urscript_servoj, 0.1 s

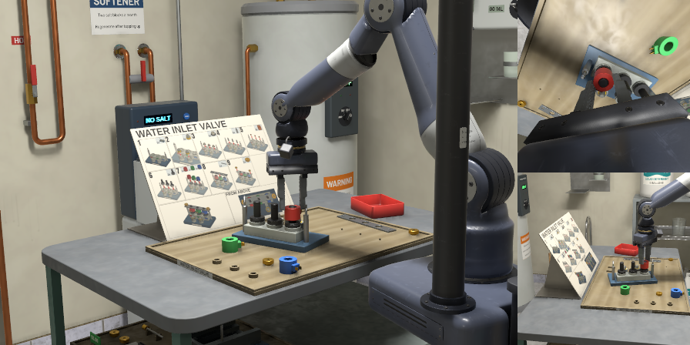R joints -22 34 89 0 57 -140, 473 170 109, 0 0 -100, 31 95 0, 35. Torso joints 544. Base. Camera -988 910 501, 90 -40 -19, -41 -91 -2
servoj([-0.3902, 0.5878, 1.5478, 0.0009, 1.0019, -2.4402])
rq_move(173)
set_torso([0.544])
set_base([0.000, 0.000, 0.0000])

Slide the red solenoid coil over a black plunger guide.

servoj([-0.3898, 0.5965, 1.5509, 0.0008, 0.9902, -2.4406])
rq_move(197)
